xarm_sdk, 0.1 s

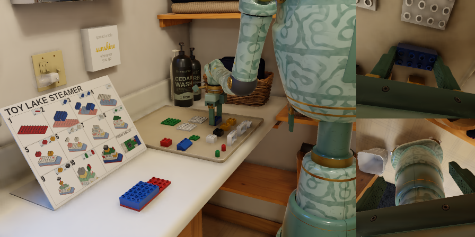R 251 -35 14, 0 0 -100, 0 -100 0, 110. L 403 289 23, 1 0 -100, 80 -59 0, 62. Base. Camera -943 589 522, 94 -10 -34, -12 -99 -5
right.set_servo_cartesian([250.5, -35.3, 14.5, 180.0, 0.0, 0.0])
right.set_gripper_position(850)
left.set_servo_cartesian([403.4, 288.8, 22.7, 179.7, -0.2, 53.5])
left.set_gripper_position(482)
base.move(0.0, 0.0, 0.0)

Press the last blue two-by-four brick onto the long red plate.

right.set_servo_cartesian([250.3, -35.1, 14.5, 180.0, 0.0, 0.0])
left.set_servo_cartesian([402.6, 288.8, 28.3, 179.7, -0.2, 53.5])
left.set_gripper_position(406)
base.move(0.1, -0.1, 0.0)
